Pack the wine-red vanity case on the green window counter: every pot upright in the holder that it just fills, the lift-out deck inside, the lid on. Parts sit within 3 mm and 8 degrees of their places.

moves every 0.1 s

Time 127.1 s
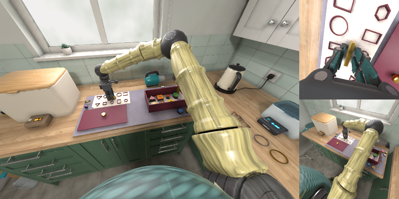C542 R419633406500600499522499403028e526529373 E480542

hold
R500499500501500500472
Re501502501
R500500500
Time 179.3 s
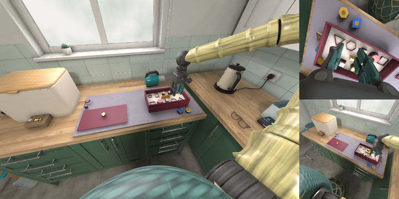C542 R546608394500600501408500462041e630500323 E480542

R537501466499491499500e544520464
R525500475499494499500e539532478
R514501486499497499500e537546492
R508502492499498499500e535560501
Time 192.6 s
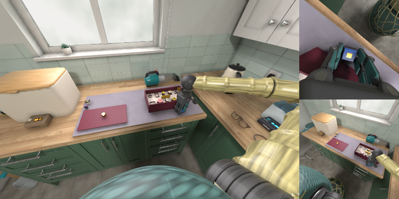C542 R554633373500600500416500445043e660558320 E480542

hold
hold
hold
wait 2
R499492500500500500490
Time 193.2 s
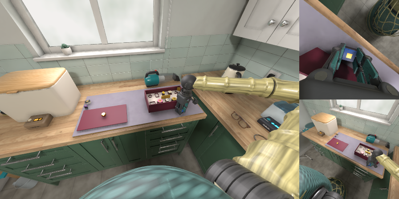C542 R554633373500600500416500445033e661559320 E480542

R499483500
R499471500e501500498
R499463500e500495498
R499458500500499499500e499490499
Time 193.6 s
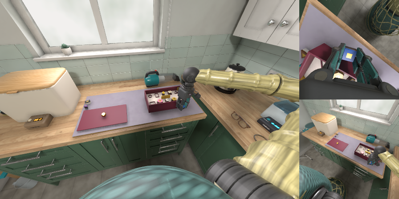C542 R554620373500600501416500445033e661558318 E480542

R497457500500497499500
R490466502499491500500
R481477504499485500500
R474487506500482499500
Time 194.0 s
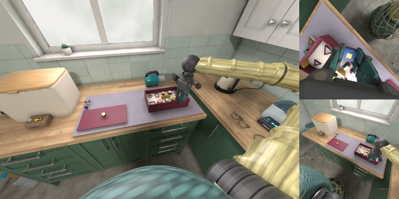C542 R548607374501600500426500433033e658549321 E480542

R471493506500482500500
R472497505500481501500
R474499505501481501500
R474500506500481501500
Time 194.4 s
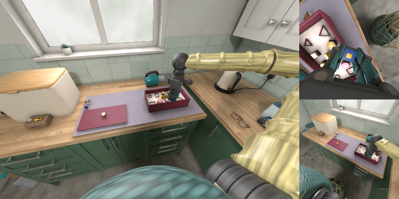C542 R536606376501600500448501414033e648536330 E480542

R473499506500481500500e479485519
R473500505500481500500
R474500505500482501500
R474500505500482501500
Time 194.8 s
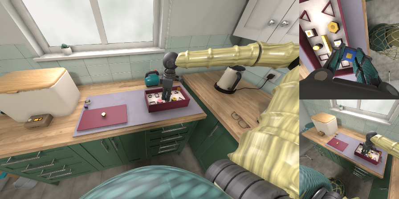C542 R525606379501600500474500403033e638529338 E480542

R474499505501481501500
R473499506501481500500
R472500506500481500500
R471502506500482500500e476494518
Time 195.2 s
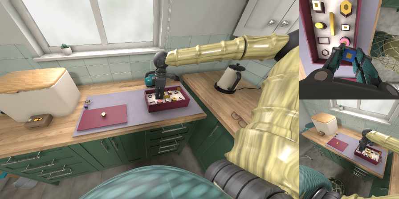C542 R513606381501600500503500400033e626523345 E480542

R472504505500483501500e477498517
R478506504500486501500e481499514
R486508503500490501500e487501510
R493507501e494502505
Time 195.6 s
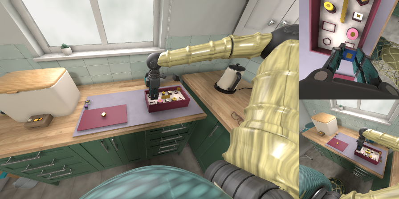C542 R505609383501600500520500402033e618523352 E480542

R497506500500498500500e497502503
hold
R499501500
hold
hold
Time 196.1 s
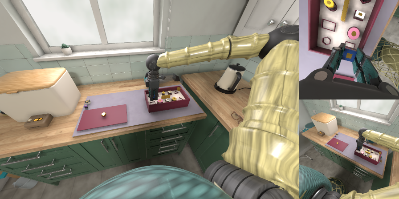C542 R504610383501600500522500403033e617523353 E480542

hold
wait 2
R500508499501500500500
R499518499
R499523500
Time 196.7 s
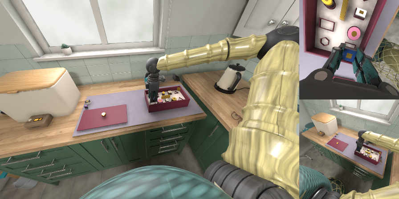C542 R504615383501600501522500403033e616524353 E480542

R500522500
R500518499e500509505
R500511499
R500507500
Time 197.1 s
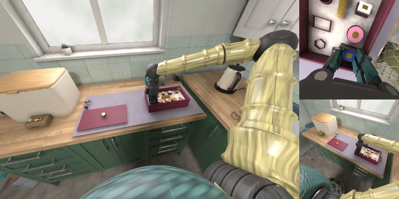C542 R504623383501600501522500403033e615527355 E480542

R499505500
R499502499
hold
hold
hold
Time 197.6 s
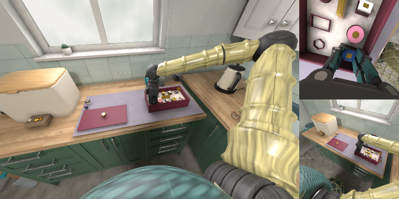C542 R504623383501600501522501402033e615528356 E480542

R500500500500500500510
R500500500500500500504
hold
hold
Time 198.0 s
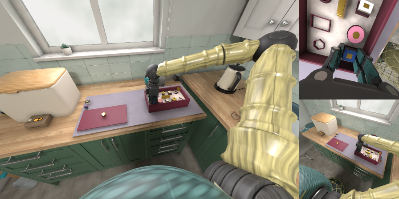C542 R504623383500600500522500402037e615528356 E480542

hold
hold
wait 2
R499493499
R499485500
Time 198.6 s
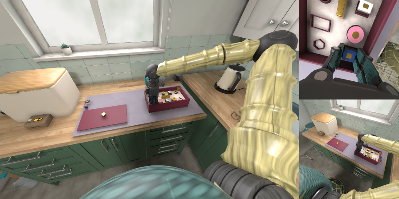C542 R504622383500600501522500402037e615527355 E480542

R499477500
R497472500e502491494
R488474500e493489499
R477481500500501500485e480488506
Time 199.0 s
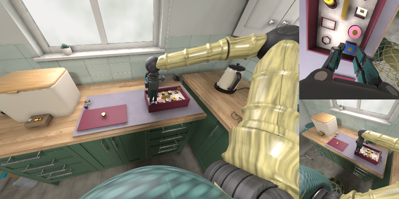C542 R503613383500600501522501402037e615523354 E480542

R463489500e466486513
R453495500500501500500e454487518
R448498500500502500500e449488519
R447500500500502500500e448490517
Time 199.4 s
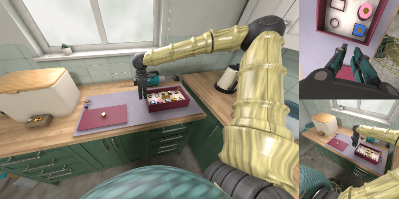C542 R484609383501600501520500402022e597517360 E480542

R447500499500502500500e448492515
R447500499500502501500e448494513
R446500500500502501500e449495512
R446500500500502501500e449498510
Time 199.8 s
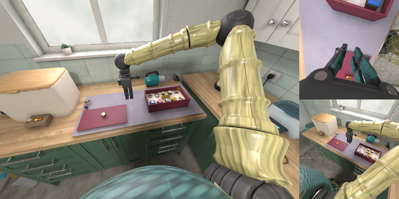C542 R461609383501600500517500401022e574514366 E480542

R447500500501502501500e449500508
R447501500501502501500e449501506
R447500500500502501500e449502504
R447500500500502501500e449503502
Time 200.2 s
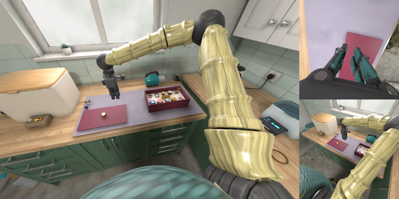C542 R440609383501600500515500401022e551514369 E480542

R447500501501502501500e450505501
R446500501501502501500e450506499
R447501500500502500500e450509498
R447502500500502500500e450511496
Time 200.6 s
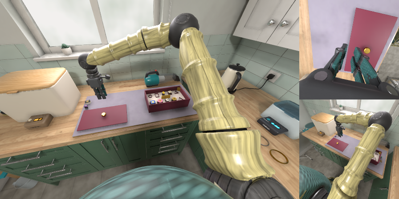C542 R417609383501600500512500401022e528517369 E480542

R447504500501502501500e451513495
R448507500501502501500e452514493
R450511501501502501500e452517492
R453516501501502501500e455520492
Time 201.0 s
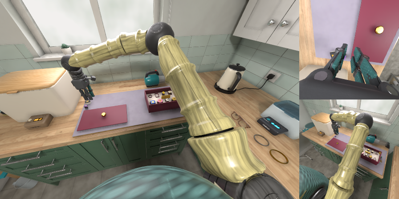C542 R391612382501600500508499400022e506524366 E480542

R463521501
R474522501501501501500
R486519500
R494515501
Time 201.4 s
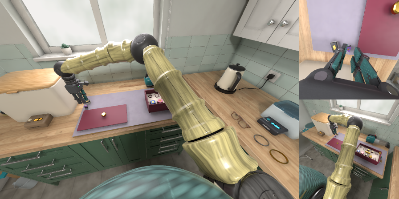C542 R379620382501600500507500400022e494531363 E480542

R498511501
R499507500
R500503500
hold
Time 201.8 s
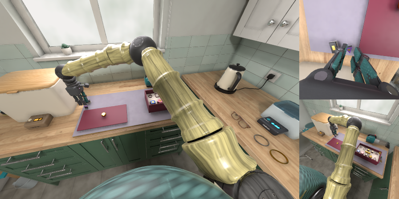C542 R378624382500600500507500400022e493533363 E480542

hold
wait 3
R501500500
hold
hold
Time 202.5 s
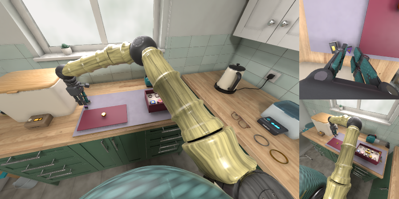C542 R379624382500600500507500400022e493533363 E480542

hold
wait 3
R500506500
R499513500e498510503
R499517500
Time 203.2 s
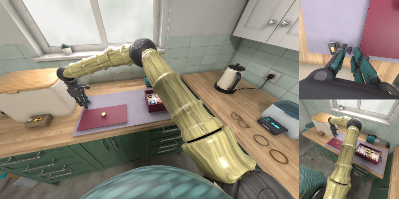C542 R378628382500600500507500400022e493535364 E480542

R500517501499501500500
R500513500
R500509499500500500500
R500506499
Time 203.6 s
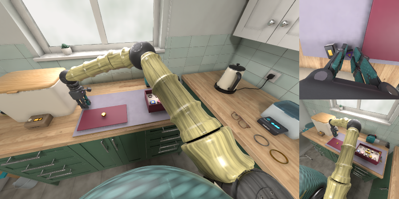C542 R378633383500600499506499400022e492538364 E480542

R500505500
hold
hold
R500499499500500500486
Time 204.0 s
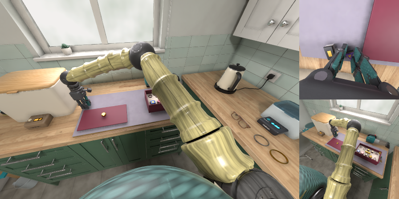C542 R378634383500600500506500400022e491538365 E480542

hold
hold
hold
R500500500
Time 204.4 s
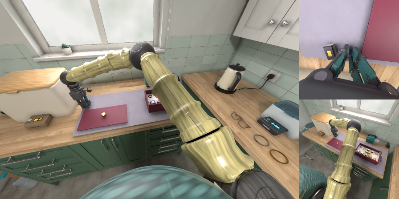C542 R378634383500600499506499400011e491538364 E480542

hold
R500500500500500500490
hold
hold
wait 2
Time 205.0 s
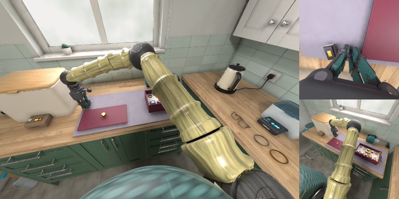C542 R378634383500600499506499400011e491538365 E480542

R500492500
R500484500
R501473499e505488498
R504467500e509485499
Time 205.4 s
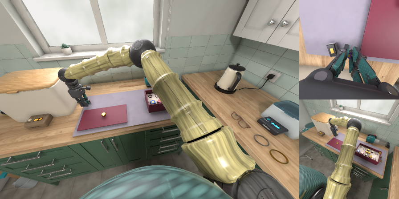C542 R378629383500600500506500400011e493535364 E480542

R513466503e517481501
R524470505500499500500e526479504
R538478506e537480508
R548483509500499500500e546481510
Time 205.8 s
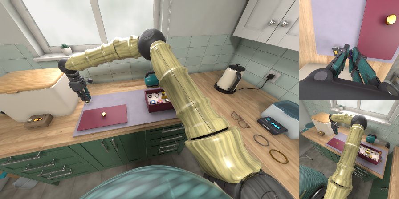C542 R389615385500600500507500400011e504526366 E480542

R553488510e550485510
R554492510499498499500e551488509
R555496510e551491508
R555498510499498499500e551493506
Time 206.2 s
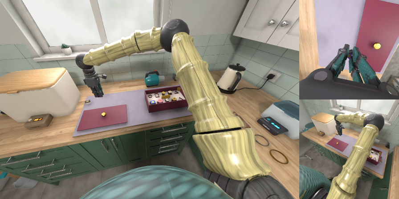C542 R412611389500600500509500400011e526520370 E480542

R555500510e551495504
R556500511500499499500e551496503
R556500511500498499500e552497501
R555500510e551499499
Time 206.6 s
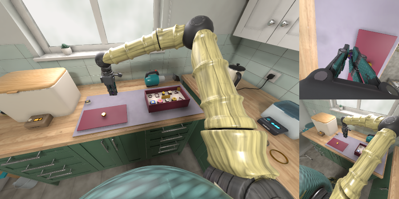C542 R436611394500600500512500401011e549518371 E480542

R555500510499499499500e551500497
R555500510499498499500e551501495
R555500510e550503494
R555500511500499499500e550504492
